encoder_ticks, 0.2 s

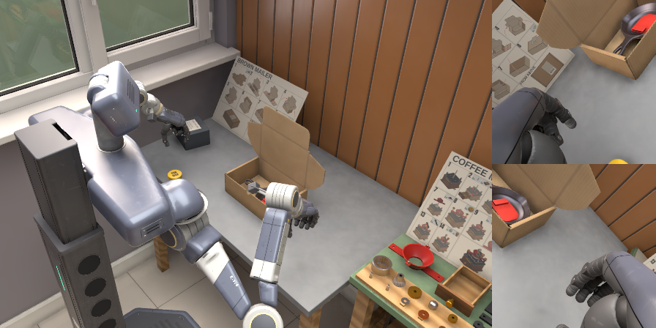R joints 79 62 -60 123 69 -93 13, 401 -286 182, 0 0 -100, 97 26 0, 35, tips 15 22 124, 21 71 126, 4 72 126, -13 72 121, -27 75 109. L joints 81 56 -56 121 70 -97 0, 396 299 173, 0 0 -100, -93 37 0, 34, tips 15 -13 125, 15 -81 126, 7 -43 74, -10 -40 66, -21 -39 59. Torso joints 447. Base. Camera -354 -941 1175, 52 60 -61, 76 -65 1
2952,2753,1370,3453,2830,984,2198,35,15,22,124,21,71,126,4,72,126,-13,72,121,-27,75,109,2965,2681,1413,3428,2844,950,2050,34,15,-13,125,15,-81,126,7,-43,74,-10,-40,66,-21,-39,59,447,0,0,2048

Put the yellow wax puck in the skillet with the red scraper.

2952,2753,1369,3452,2830,984,2198,34,14,22,124,21,71,126,4,71,126,-13,72,121,-27,75,109,2983,2657,1403,3389,2889,958,1912,37,15,-11,125,15,-83,126,7,-43,74,-10,-40,66,-21,-39,59,447,0,0,2048
